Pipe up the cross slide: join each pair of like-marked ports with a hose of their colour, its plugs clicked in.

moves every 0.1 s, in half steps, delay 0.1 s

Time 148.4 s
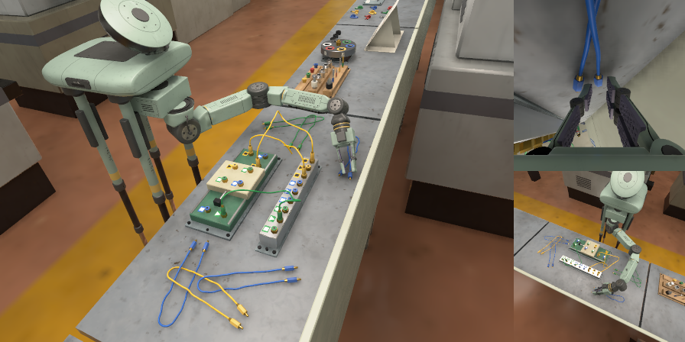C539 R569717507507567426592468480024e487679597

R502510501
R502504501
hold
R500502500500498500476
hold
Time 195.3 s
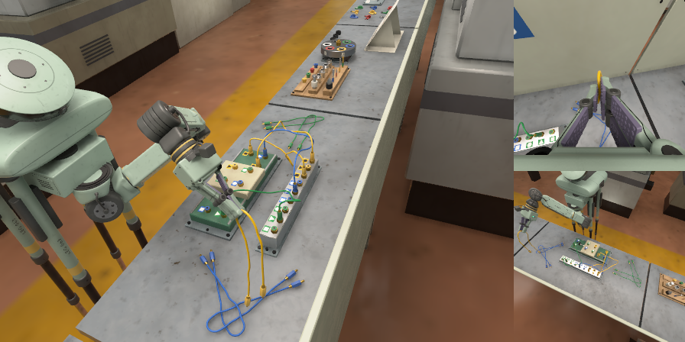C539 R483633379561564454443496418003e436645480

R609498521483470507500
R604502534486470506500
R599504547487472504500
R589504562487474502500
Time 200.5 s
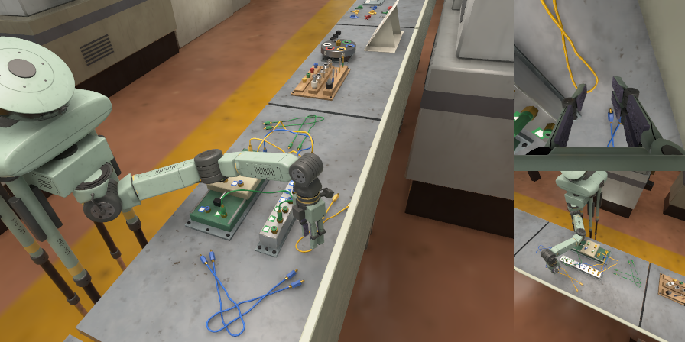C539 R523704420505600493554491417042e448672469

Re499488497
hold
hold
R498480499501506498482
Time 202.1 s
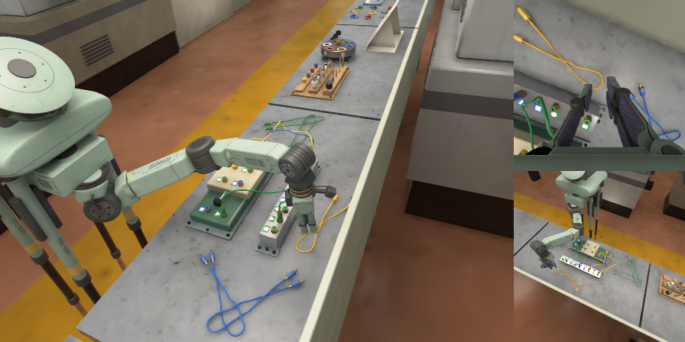C539 R521691417512599508487510401024e446659465

R494500490513536500500
R492500489513538500500
R492500489512538502500
R491500486512534502500
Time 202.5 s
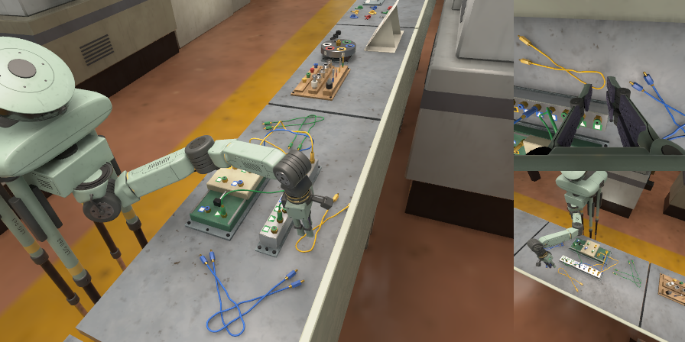C539 R519691415515598514460519410024e446658464

R489502486514536503500
R489502486514536503500
R491502486514536503500
R490500484514534503500
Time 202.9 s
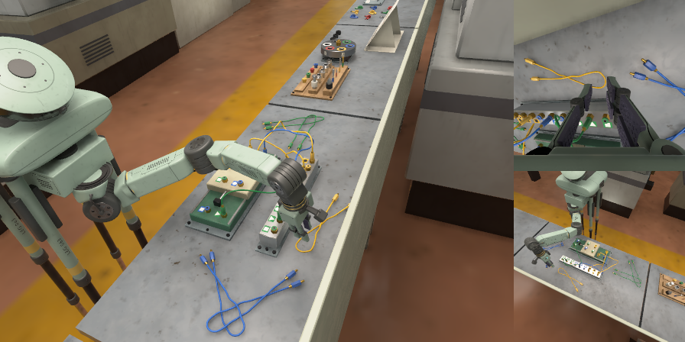C539 R517692412518596520438527427024e446657462

R490500481515534506500
R490502481515536506500
R490502484515534506500
R489502483515534506500
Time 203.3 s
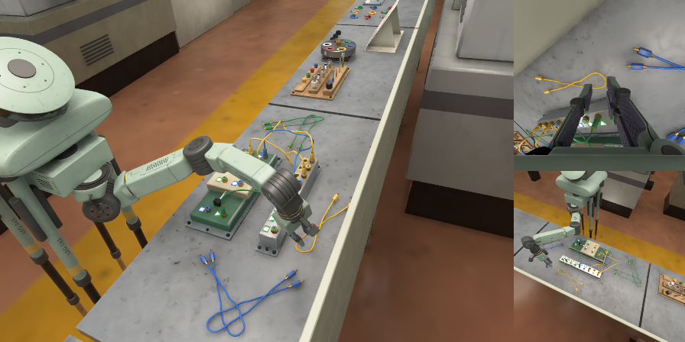C539 R515692408520594526420531448024e446655459

R490502481517534507500
R490504481517534507500
R491504482516534508500
R490502484516534508500
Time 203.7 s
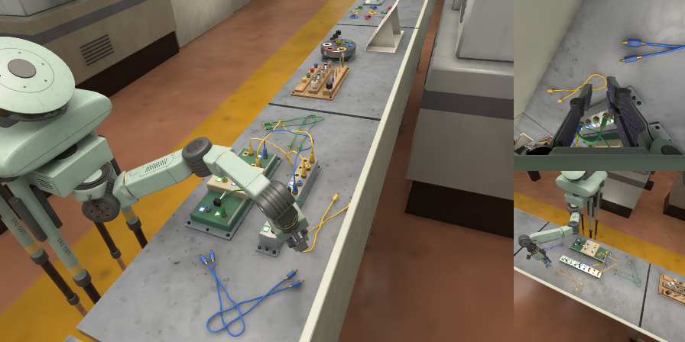C539 R513693404523592532409532475024e446654455

R490504484516532508500
R490506484518534509500
R491506482518534509500
R492506485517532511500
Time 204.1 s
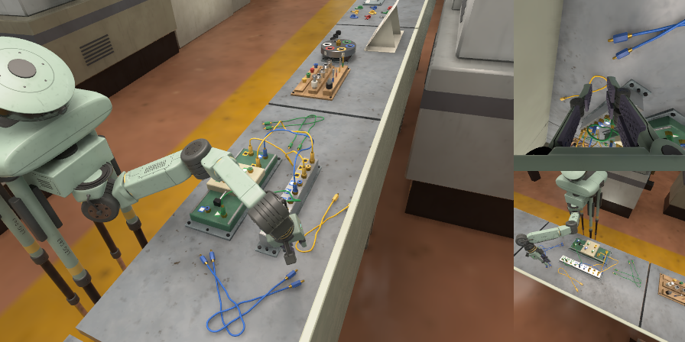C539 R511694401526589537404528499024e446654453

R492506485517532511500
R492508485519532512500
R493510487519532512500e503506481
R495510488519532512500e504510484
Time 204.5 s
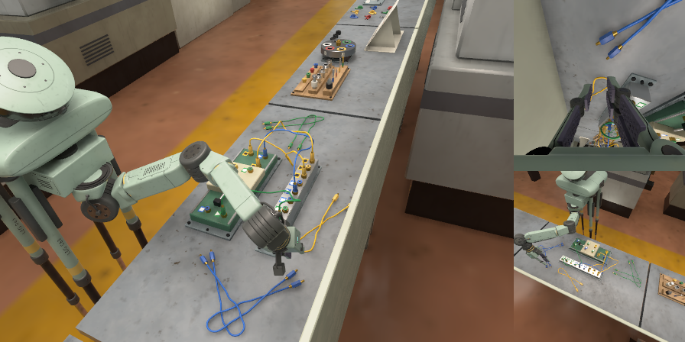C539 R509695398528586543405517528024e446654448

R495512488519532512500e501504485
R495512488520530513500
R495512488519530515500
R496514491519530515500
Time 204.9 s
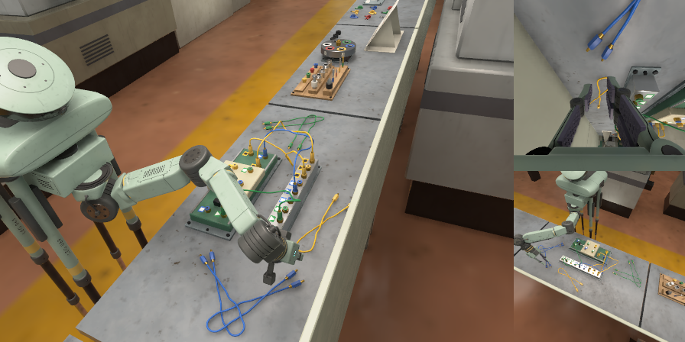C539 R508698395530582548414502550024e446654444

R497516494519530515500
R497518494519530515500
R497518494519530515500
R498518495519528515500
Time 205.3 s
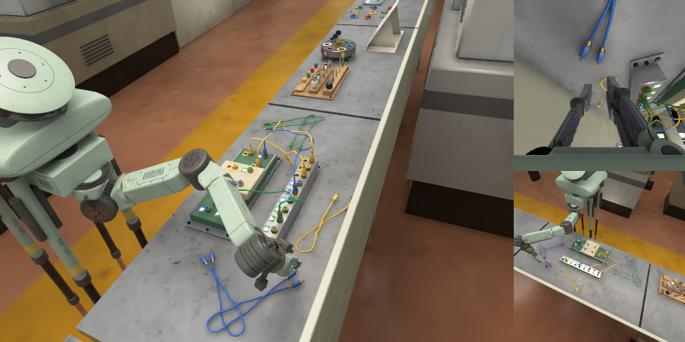C539 R507701394532579552426487566024e446655442

R497520496519526516500
R496528498514520512500
R495534502508512506500
R496524503
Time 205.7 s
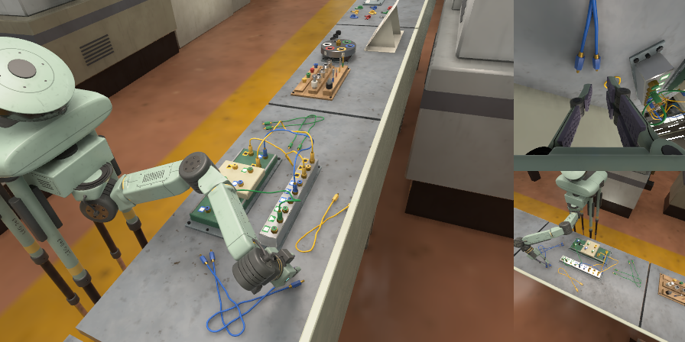C539 R507707393534575556440471575024e447657440

hold
hold
hold
R498522504501498498500e500500500
R496544507e502502501
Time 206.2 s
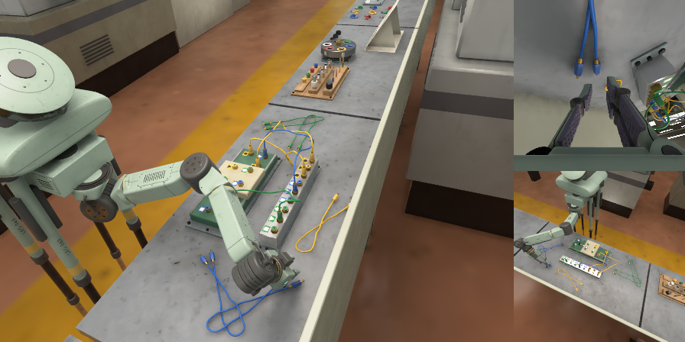C539 R506709394535575556440471575024e447657441

R497540505e501504503
R498524504
R496514503
R497514501
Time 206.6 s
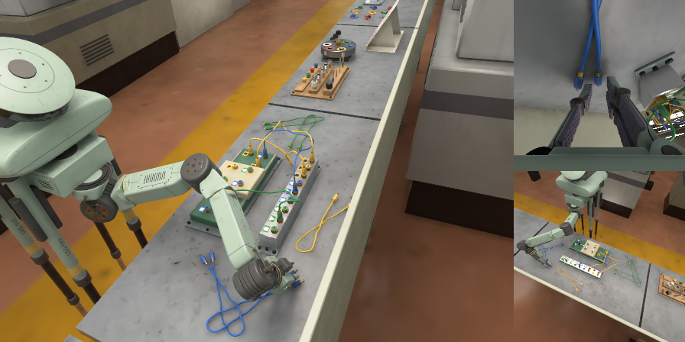C539 R506716395535575557440471574024e447658441

R499514502
R499510502
hold
hold
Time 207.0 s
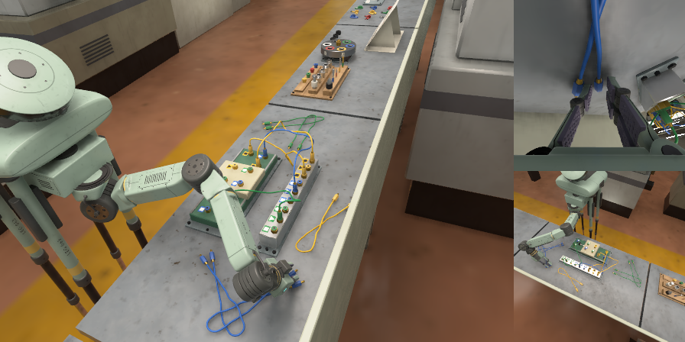C539 R505718395535575557440471575024e447659442

R500500500500500500476
hold
hold
hold
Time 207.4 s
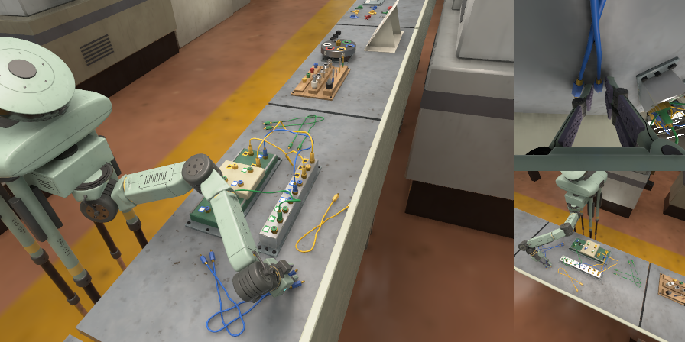C539 R505719395535575557440471575015e447659442

hold
hold
hold
hold
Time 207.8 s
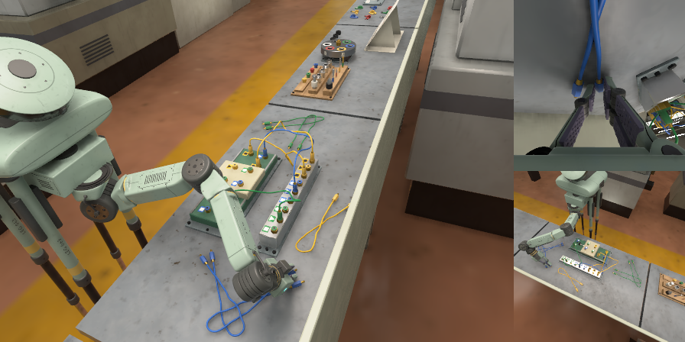C539 R505718395535575557440471575013e447659442

hold
hold
R507484504
R518466509
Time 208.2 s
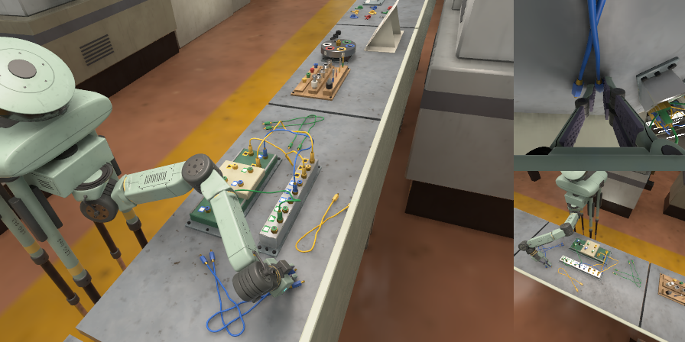C539 R505718395535575557440471575013e447659442

R535456520
R551458531
R565462540
R572464544
